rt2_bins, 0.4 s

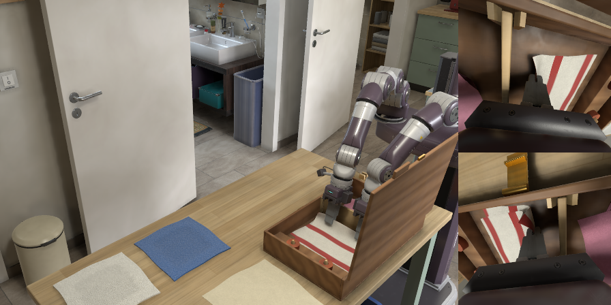R 614 -70 40, 25 -1 -97, -97 1 -25, 2. L 617 46 36, 25 -1 -97, 97 -1 25, 3. Base. Camera 1711 579 953, -61 -63 -47, -72 70 0

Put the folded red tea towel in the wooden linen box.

0 128 128 128 128 128 128 210 128 128 128 128 128 128 212 128 128 128
